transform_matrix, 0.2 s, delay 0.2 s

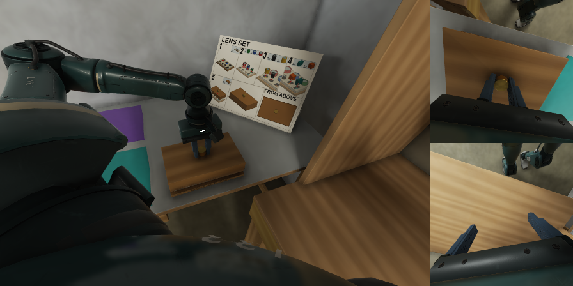R 297 -250 1071, 0 -1 -100, 0 100 -1, 110. L 353 340 936, -1 0 -100, -87 49 1, 27. Base. Head 41 46. Camera 90 54 1371, 52 46 -72, 66 -75 0
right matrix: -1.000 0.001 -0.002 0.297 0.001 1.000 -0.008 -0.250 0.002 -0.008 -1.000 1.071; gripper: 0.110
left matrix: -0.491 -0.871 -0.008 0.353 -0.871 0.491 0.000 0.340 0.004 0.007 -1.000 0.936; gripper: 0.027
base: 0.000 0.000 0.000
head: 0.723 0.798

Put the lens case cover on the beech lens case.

right matrix: -1.000 0.001 -0.002 0.297 0.001 1.000 -0.008 -0.251 0.002 -0.008 -1.000 1.071
left matrix: -0.491 -0.871 -0.014 0.354 -0.871 0.491 -0.005 0.339 0.011 0.009 -1.000 0.935; gripper: 0.000
